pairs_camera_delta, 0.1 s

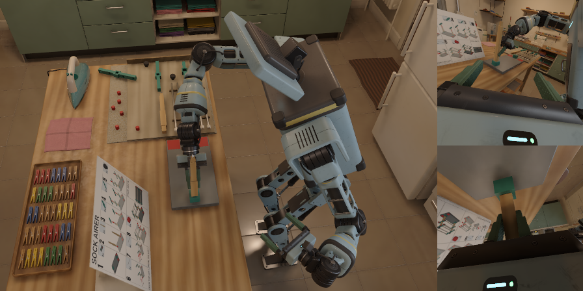R -95 152 1562, 8 99 8, 99 -9 11, 26. L 194 271 1354, -66 -57 49, 75 -49 44, 110. Base. Camera 1384, 2 -65 -76

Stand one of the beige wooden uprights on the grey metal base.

R: position x=+0 y=+0 z=+0 grip=+15 | L: position x=+0 y=+0 z=+0 | base forward=+0 left=+0 turn_left=+0.0
